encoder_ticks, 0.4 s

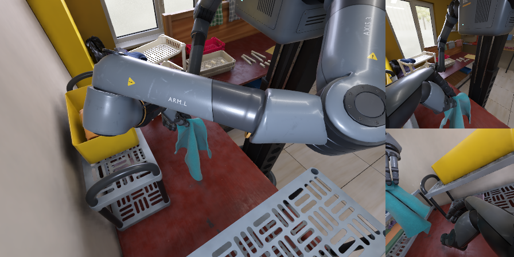R joints 10 41 -67 93 3 11 103, 398 28 196, -23 90 -37, 97 21 -8, 36, tips 17 21 123, 26 73 125, 6 73 124, -15 73 121. L joints 39 55 -37 97 118 -104 -48, 416 192 383, -56 11 -82, 28 96 -6, 0, tips 17 -35 124, 24 -52 125, 6 -51 124, -13 -48 121. Torso joints 871. Base. Camera 500 534 743, -19 -63 -75, -94 33 -3
2157,2520,1284,3105,2079,2174,3222,36,17,21,123,26,73,125,6,73,124,-15,73,121,2490,2672,1622,3150,3393,863,1505,0,17,-35,124,24,-52,125,6,-51,124,-13,-48,121,871,0,0,2048

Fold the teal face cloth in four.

2160,2485,1284,3069,2100,2215,3226,36,17,20,123,26,73,125,6,73,124,-15,73,121,2531,2679,1565,3133,3424,855,1469,0,19,-58,116,23,-38,120,6,-47,122,-13,-47,121,871,0,0,2048
